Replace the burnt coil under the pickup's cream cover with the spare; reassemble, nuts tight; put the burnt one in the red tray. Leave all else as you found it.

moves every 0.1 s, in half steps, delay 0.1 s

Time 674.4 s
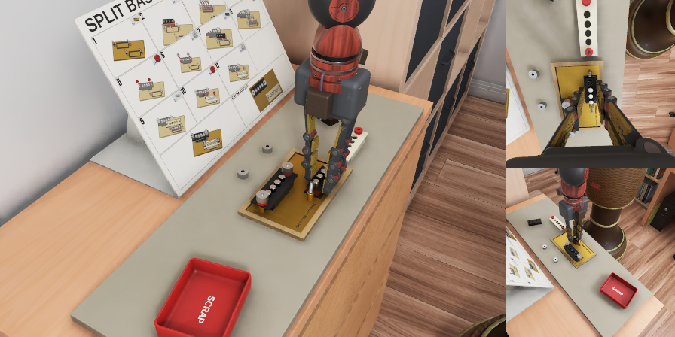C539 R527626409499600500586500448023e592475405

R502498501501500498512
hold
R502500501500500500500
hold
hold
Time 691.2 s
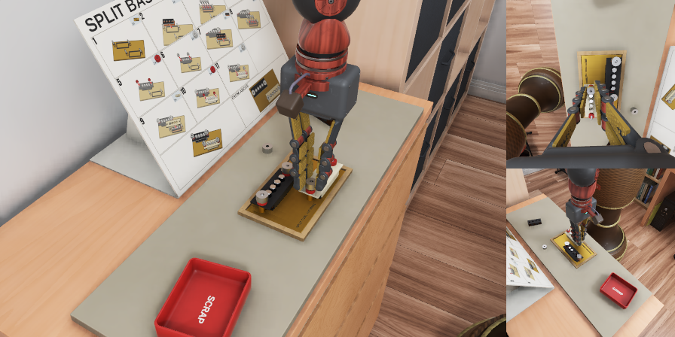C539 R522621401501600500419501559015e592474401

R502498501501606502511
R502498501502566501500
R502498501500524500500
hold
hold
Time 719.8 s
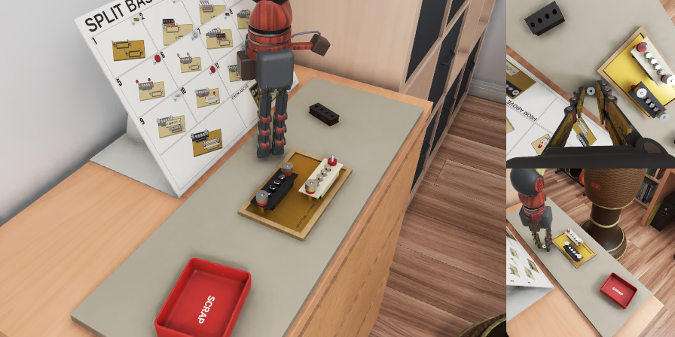C539 R506628433500600500527500404021e582487418

hold
hold
hold
R502492501
R502484501
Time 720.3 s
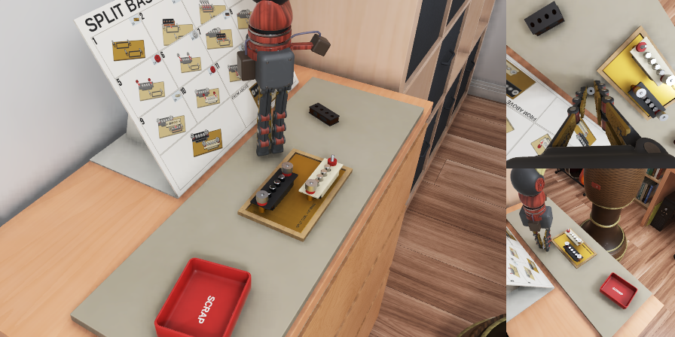C539 R506628433500600500527500404015e583487418

R504470501
R504458501
R501450502
R502452501500496500500
R509464498500474500500
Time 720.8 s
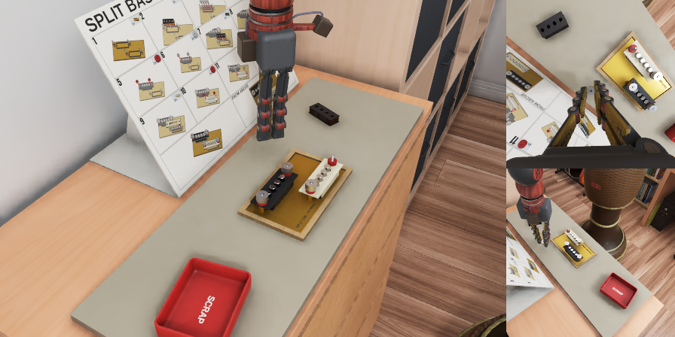C539 R506619433499600500527500404015e585482418

R517474492500448500500
R529486485500422500500
R537494479500404500500
R544500477498396499500
R544500477498394499500
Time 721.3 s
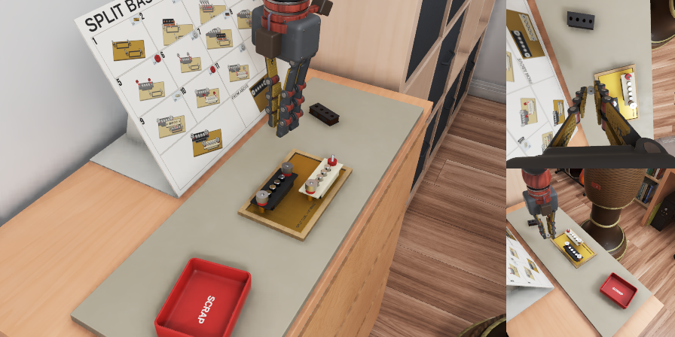C539 R513615429499600500580501439015e590476416

R544500477500394500500
R544500475500396500500
R544500475501396498500
R542500476498394499500
R544502477498394499500
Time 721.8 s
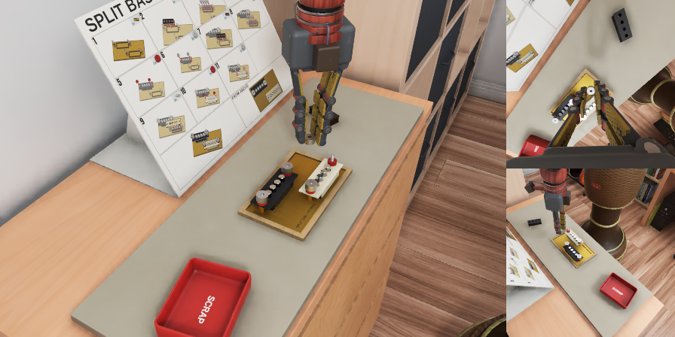C539 R525616421500600500591500542015e596470412

R541500478498398499500
R531498484500412500500
R522498489498432499500
R512496495498462499500
hold
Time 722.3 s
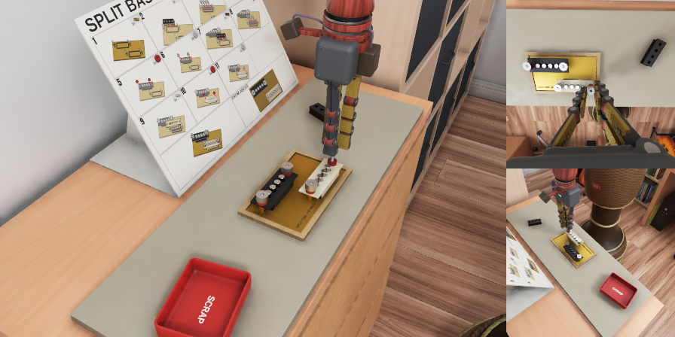C539 R532617417501600499543500590015e599468410

hold
R501496502500500500500
R502498501
R502504501
R504512501
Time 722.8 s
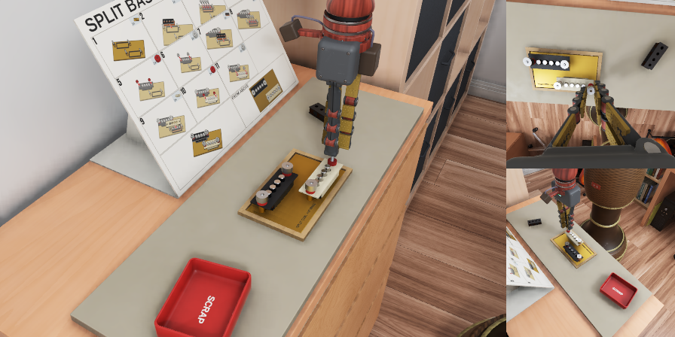C539 R532617417501600499541500591015e599468410

R503514503
R503512503
R502506501
hold
Re487500501
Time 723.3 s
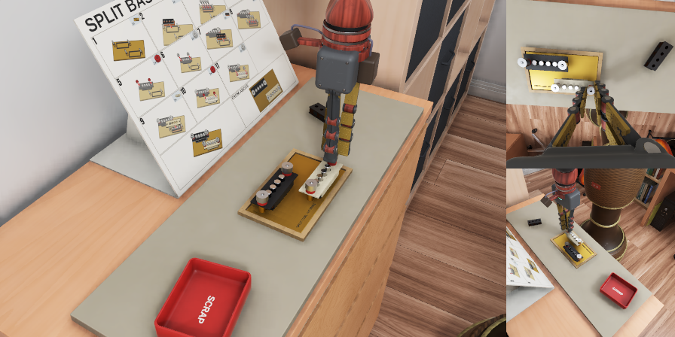C539 R532620417501600499541500591015e597470410

hold
hold
R502500501500546500500
R502500501502594501500
R502500501502614501500
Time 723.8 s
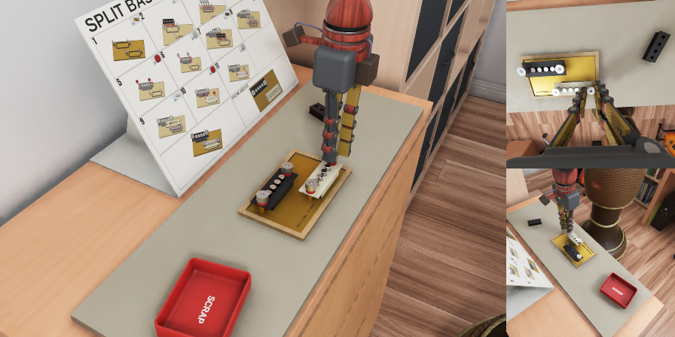C539 R532620417501600499561500579015e597469410

R502500501502618501500
R504500501500622500500
R504500501500622500500
R504500501500622500500
R504498499500622500500
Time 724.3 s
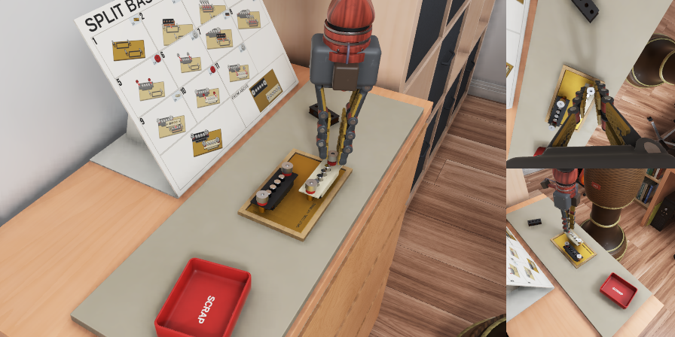C539 R531620418499600500598500481015e597469410

R502498499500622500500
R502500499500620500500
R502498499500620500500
R502498499500622500500
R502498499500622500500
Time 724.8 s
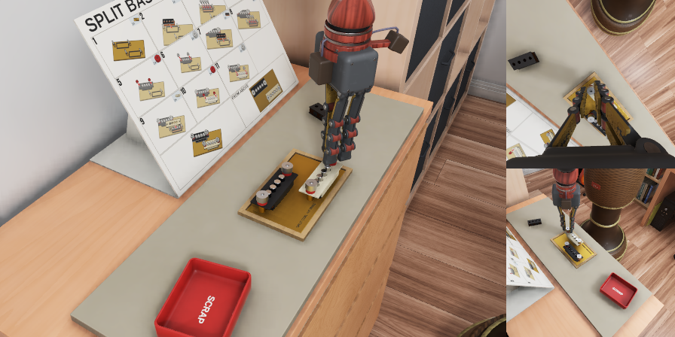C539 R532620418500600501515501401015e597469410

R502498499500622500500
R502500499499622502500
R502500499499620502500
R502498499500620500500
R501498498500622500500
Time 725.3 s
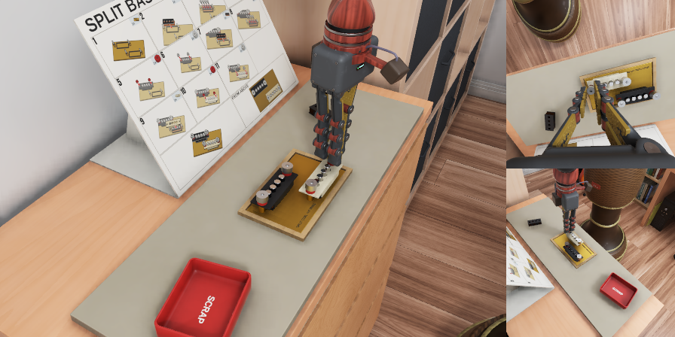C539 R532621418500600501418501443015e597469410

R501498498500622500500
R501498498499622502500
R500498500501622502500
R500498500500620500500
R500498500500620500500
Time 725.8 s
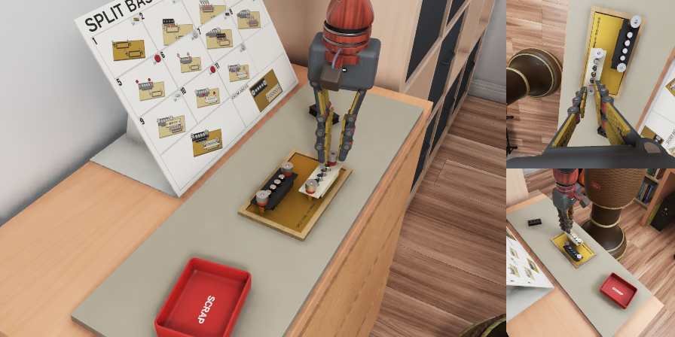C539 R532621418501600500413501550015e597470410

R502498501501620502500
R502498501502618501500
R502498501500608500511
R502498501500568500500
hold
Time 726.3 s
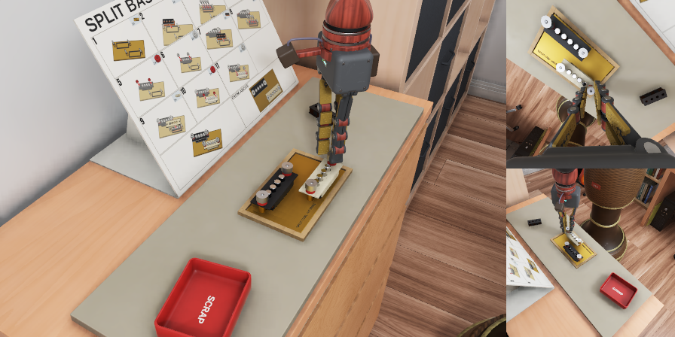C539 R532621417501600499490501600015e597470410

hold
hold
hold
R502496501499492502500
R502496501499452502500
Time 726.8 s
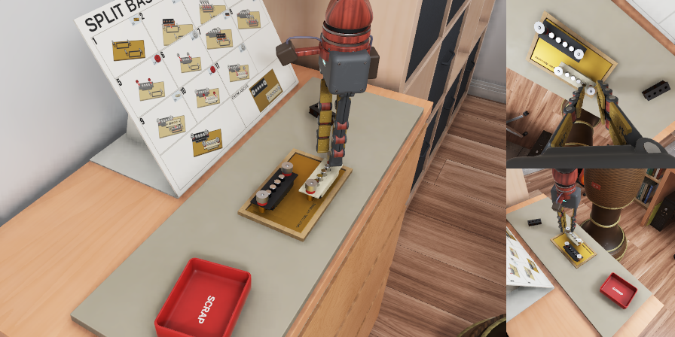C539 R532621417501600500491501600026e597470410

R502498501500406500500
R502498501500384500500
R502496501500382500500
R503496503500380500500
R503496503500380500500
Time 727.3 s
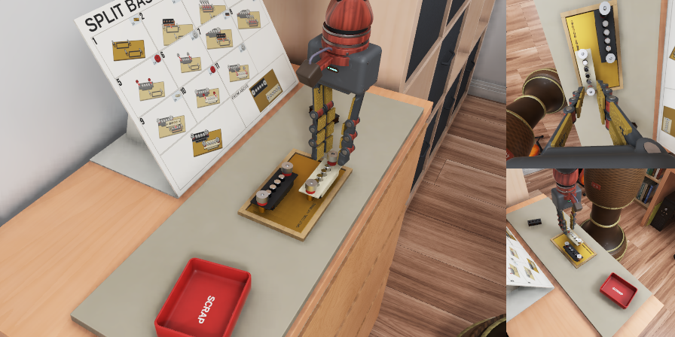C539 R531621417501600501416500555026e597470410

R504496501498380499500
R502496501498380499500
R502498501498380499500
R502498501500380500500
R502496501499380502500
